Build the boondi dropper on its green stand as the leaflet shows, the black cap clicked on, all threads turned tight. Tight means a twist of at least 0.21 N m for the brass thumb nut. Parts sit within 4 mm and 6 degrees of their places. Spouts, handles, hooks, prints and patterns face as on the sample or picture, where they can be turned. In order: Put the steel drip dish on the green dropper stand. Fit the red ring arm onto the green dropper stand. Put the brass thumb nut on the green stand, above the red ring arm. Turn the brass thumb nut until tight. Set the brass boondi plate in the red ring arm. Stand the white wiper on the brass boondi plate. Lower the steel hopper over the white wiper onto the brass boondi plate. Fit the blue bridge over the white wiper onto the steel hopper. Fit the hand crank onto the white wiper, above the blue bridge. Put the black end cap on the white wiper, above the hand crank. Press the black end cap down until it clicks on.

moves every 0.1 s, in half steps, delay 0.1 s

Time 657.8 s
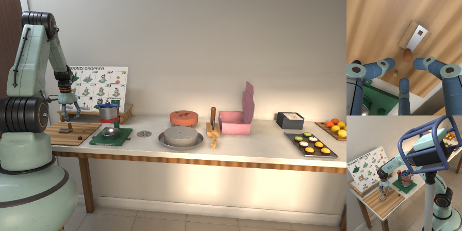C519 R354610553501600500508500600034t500475646i521512646m478513646e371492488

hold
R500500500
hold
R501512498500502500500
R502532501
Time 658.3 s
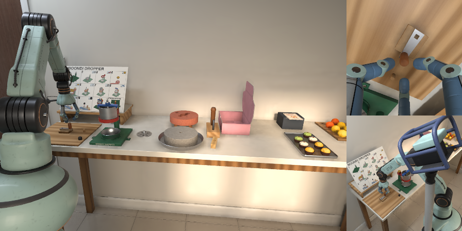C519 R352611553500600501509499600034t500475646i521512646m478513646e370492488

R502544501
R500542500
R500530500
hold
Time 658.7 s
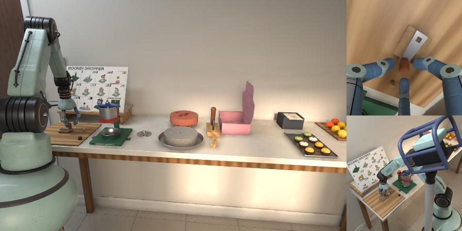C519 R353619553500600500510500600034t500475646i521512646m478513646e369496492

hold
Rt500505500i497498500m504498500
hold
Ri496498500m504498500
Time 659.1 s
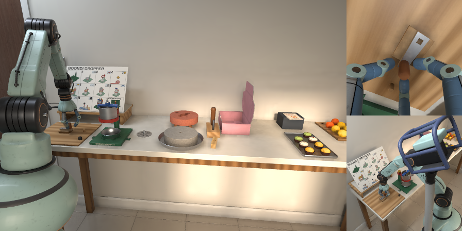C519 R353621553500600501510499600033t500476646i521512646m479512647e369497493

Rt500505500i496498500m504497500
Ri496498500m504497500
Rt500505500i496498500m504497500
Rt500505500i496498500m505498500
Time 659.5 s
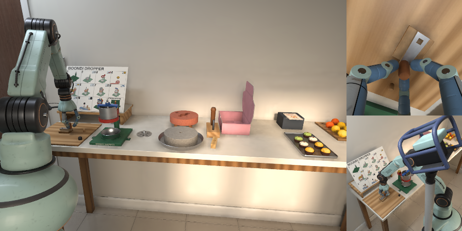C519 R353621553500600501510499600021t500482646i516510646m484509647e369497493

Rt500505500i496498500m505498500
Rt500499500i501500500m505498500
Rt500506497i492495496m508495496
Rt500517490i478487485m520488485
